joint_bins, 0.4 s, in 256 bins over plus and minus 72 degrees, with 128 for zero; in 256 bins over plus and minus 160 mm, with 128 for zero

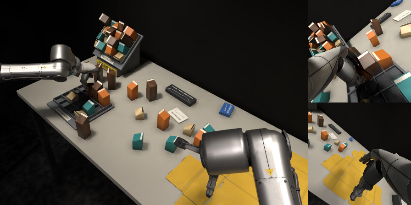R joints 41 96 -20 115 -96 73 -144, 523 -379 264, 0 0 -100, 100 0 0, 104, tips 9 -10 133, 25 112 135, 6 113 135, -11 113 131. L joints 50 62 -51 101 50 -61 45, 729 324 75, 2 0 -100, -99 13 -2, 32, tips 15 -26 134, 25 -74 135, 7 -74 135, -11 -47 60. Torso joints 650. Base. Camera 97 -459 830, 63 43 -65, 60 -80 5

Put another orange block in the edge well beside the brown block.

128 128 128 128 128 128 128 255 128 128 128 128 128 128 128 128 128 128 128 128 128 128 128 128 128 128 128 89 128 144 131 129 119 130 128 119 131 128 128 128 128 128 128 128
